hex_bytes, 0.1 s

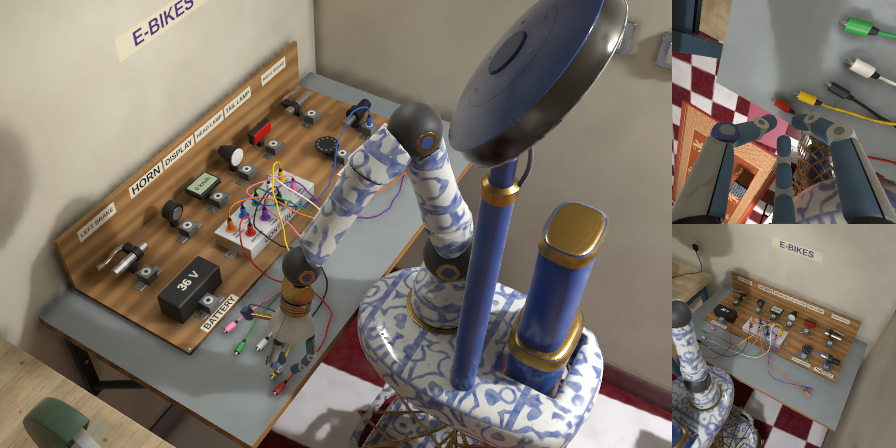R -118 1317 875, -17 96 -22, 58 28 76, 21, tips 0 -18 147, 16 9 147, -16 9 147. Base. Camera 1387, -1 72 69, 100 1 0

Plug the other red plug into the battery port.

7FE7FE854800800800D9B800800800800800800800800800800800800
